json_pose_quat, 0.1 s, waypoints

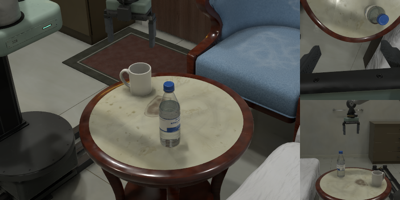R 638 40 903, -1 0 -100, 92 38 -1, 110. Camera 1498 -808 1545, -56 60 -57, 75 66 -4
{"arm": {"position": [0.638, 0.040, 0.903], "rotation": [0.004, -0.555, -0.832, 0.001], "gripper": 0.110}}

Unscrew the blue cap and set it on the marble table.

{"arm": {"position": [0.676, 0.061, 0.878], "rotation": [-0.002, -0.737, -0.676, 0.001]}}
